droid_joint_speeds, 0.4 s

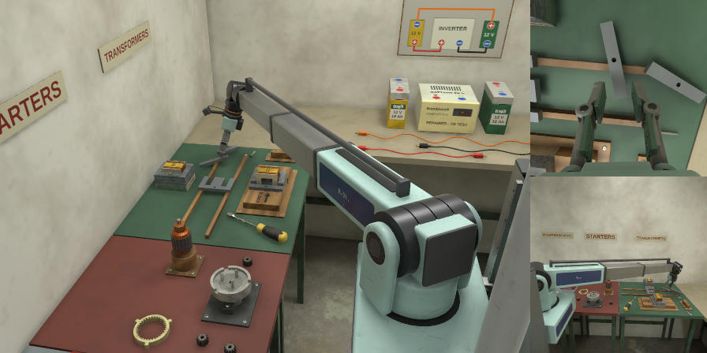R joints 58 85 270 290 17 -79 -67, 661 -843 78, 30 7 -95, 12 -99 -3, 32. Torso joints 701. Base. Camera 167 666 890, 19 -84 -51, -98 -20 -3

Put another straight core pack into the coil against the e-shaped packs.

[-0.02, -0.06, 0.005, 0.005, 0.00, 0.07, 0.00, 0.67, 0.000, 0.000, 0.000, 0.000]
